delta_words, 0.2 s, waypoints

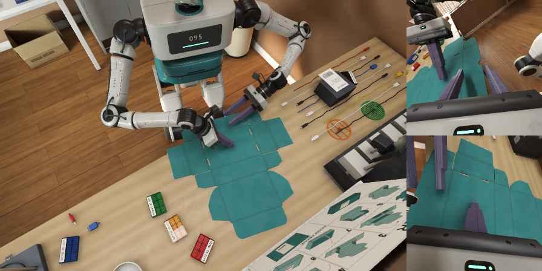R 112 909 410, 66 75 -4, 24 -26 -93, 0. L 114 912 539, -77 46 -44, -28 37 89, 60. Base. Camera 929, 0 90 44, 100 0 0

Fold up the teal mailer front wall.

R left 1 down 3 away 1 tipleft 1 open 1 L right 5 up 25 near 10 tipaway 0 close 10 B499500500
